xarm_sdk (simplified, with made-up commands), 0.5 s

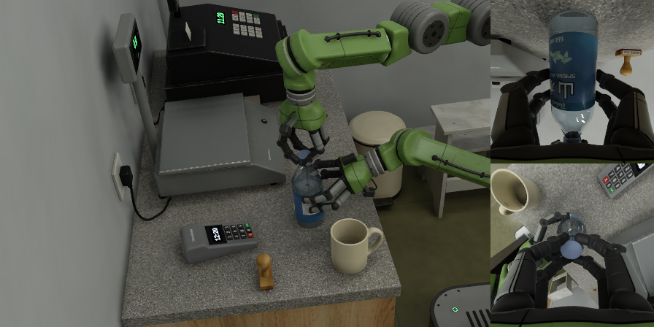R 633 74 199, 1 0 -100, 86 -51 0, 6, tips 20 -11 143, 18 11 144, -18 6 142, -18 -6 143. L 630 73 90, 93 2 -37, -2 100 0, 59, tips 18 39 146, 18 -37 145, -18 -36 146, -18 38 146. Camera 728 1113 1031, 3 -78 -62, -99 6 -11
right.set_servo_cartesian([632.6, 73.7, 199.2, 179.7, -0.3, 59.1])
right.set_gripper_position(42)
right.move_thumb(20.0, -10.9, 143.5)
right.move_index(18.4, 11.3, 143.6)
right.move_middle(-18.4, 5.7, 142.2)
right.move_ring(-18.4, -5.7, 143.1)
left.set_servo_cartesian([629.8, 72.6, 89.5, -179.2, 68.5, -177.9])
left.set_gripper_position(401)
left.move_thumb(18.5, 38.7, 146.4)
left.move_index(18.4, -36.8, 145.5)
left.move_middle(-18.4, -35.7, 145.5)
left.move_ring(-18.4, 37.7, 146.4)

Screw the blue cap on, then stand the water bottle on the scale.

right.set_servo_cartesian([631.8, 73.9, 199.2, 179.8, 0.0, 43.7])
right.set_gripper_position(0)
right.move_thumb(18.2, 10.6, 132.6)
right.move_index(18.4, -20.7, 124.5)
right.move_middle(-18.4, -20.4, 125.2)
right.move_ring(-18.4, 20.9, 125.2)
left.set_servo_cartesian([630.3, 73.4, 89.4, -180.5, 68.4, -178.2])
left.set_gripper_position(300)
left.move_thumb(18.5, 7.4, 137.4)
left.move_index(18.4, 5.5, 131.3)
left.move_middle(-18.4, 5.6, 131.4)
left.move_ring(-18.4, -7.1, 129.6)
